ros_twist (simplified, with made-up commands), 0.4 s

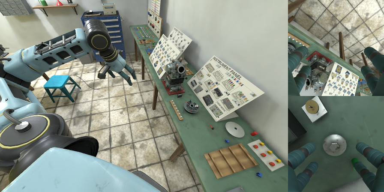R 333 -641 858, -1 1 -100, 97 23 0, 63, tips 19 -40 131, 19 40 131, -19 40 131, -19 -40 131. L 420 341 1138, 34 0 -94, 1 100 0, 89, tips 18 53 131, 19 -52 131, -19 -52 131, -19 53 131. Base. Head 31 49. Camera 119 40 1467, 56 34 -75, 52 -85 0

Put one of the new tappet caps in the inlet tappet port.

right_twist: {linear: {x: -0.004, y: -0.009, z: -0.014}, angular: {x: 0.01, y: 0.00, z: 0.00}}
right_gripper: {position: 0.064}
right_thumb: {thumb_x: 0.000, thumb_y: 0.000, thumb_z: 0.000}
right_index: {index_x: 0.000, index_y: 0.000, index_z: 0.000}
right_middle: {middle_x: 0.000, middle_y: 0.000, middle_z: 0.000}
right_ring: {ring_x: 0.000, ring_y: 0.000, ring_z: 0.000}
left_twist: {linear: {x: 0.000, y: 0.000, z: 0.000}, angular: {x: 0.00, y: 0.00, z: 0.00}}
left_gripper: {position: 0.089}
left_thumb: {thumb_x: 0.000, thumb_y: 0.000, thumb_z: 0.000}
left_index: {index_x: 0.000, index_y: 0.000, index_z: 0.000}
left_middle: {middle_x: 0.000, middle_y: 0.000, middle_z: 0.000}
left_ring: {ring_x: 0.000, ring_y: 0.000, ring_z: 0.000}
cmd_vel: {linear: {x: 0.000, y: 0.000}, angular: {z: 0.000}}
head: {pan: 0.00, tilt: 0.00}
